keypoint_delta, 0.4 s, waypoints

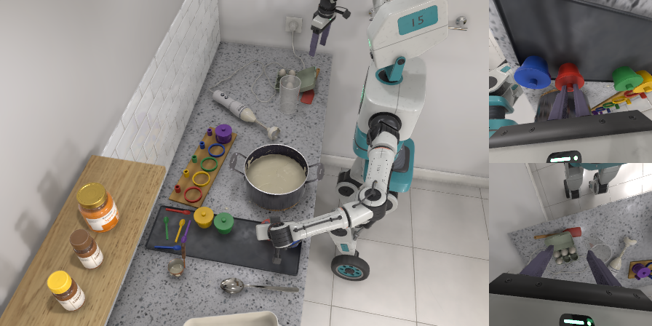R 309 1126 1568, -6 100 4, -58 0 -82, 85. L 84 1338 809, -7 78 62, -99 0 -11, 15. Base. Camera 2320, -1 77 63, 100 1 0

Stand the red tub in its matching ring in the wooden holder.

R500500500 L500491500515500502485500498 B500500500
